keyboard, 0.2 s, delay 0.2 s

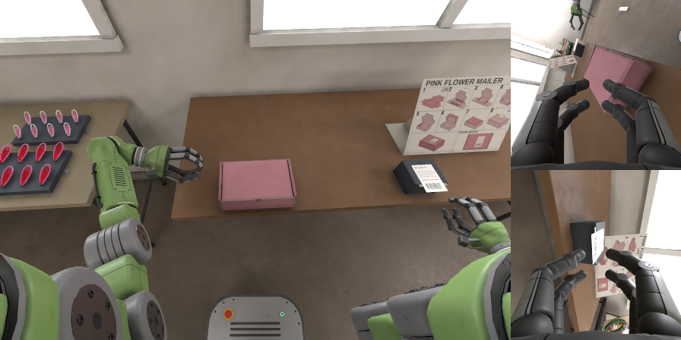R 625 634 302, -6 31 95, -2 -95 31, 30, tips 18 -23 147, 18 23 147, -18 23 147, -18 -23 147. L -183 575 410, 93 37 3, -33 87 -38, 19, tips 19 17 146, 18 -18 146, -18 -17 146, -18 17 146. Base. Head 0 55. Camera 1502, 0 82 57, 100 0 0

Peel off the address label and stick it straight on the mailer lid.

R> a1 f11 w18
